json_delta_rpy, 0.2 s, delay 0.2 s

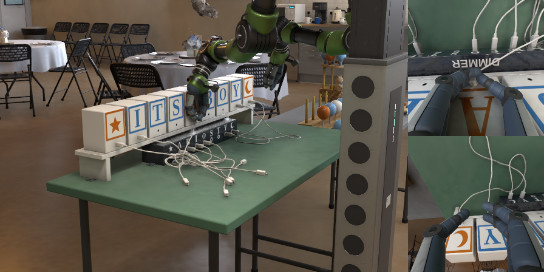R 378 -349 993, 26 0 -97, 0 100 0, 22, tips 0 -20 145, 12 19 146, -12 19 146. L 500 -3 915, 6 0 -100, 16 99 1, 0, tips 0 8 143, 12 0 142, -12 -13 148. Base. Camera -579 1659 1328, 52 -82 -24, -85 -53 -1

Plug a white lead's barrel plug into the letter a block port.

{"right": {"position": {"x": 0.8, "y": 0.0, "z": -0.3}}, "left": {"position": {"x": -4.5, "y": -0.2, "z": -1.0}}}
